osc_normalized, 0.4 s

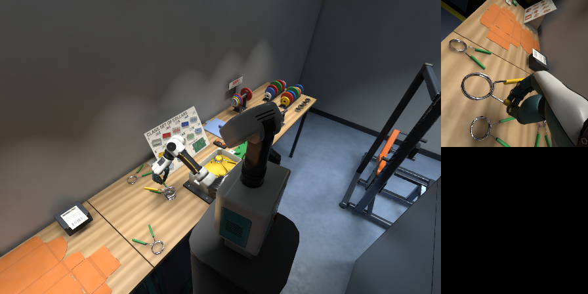R 490 -128 162, 1 3 -100, 36 93 3, 4, tips 15 38 125, 23 57 125, 7 56 126, -10 42 56, -22 42 51. Base. Camera -122 441 1099, 34 -68 -65, -87 -49 5

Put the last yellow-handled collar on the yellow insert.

[0.001, -0.004, -0.001, 0.004, -0.001, 0.000, 1.00, 0.000, 0.000, 0.000, 0.000, 0.000, 0.000, 0.000, 0.000, 0.000, 0.000, 0.000, 0.000, 0.000, 0.000, 0.000, -0.155, -0.425, -0.065]
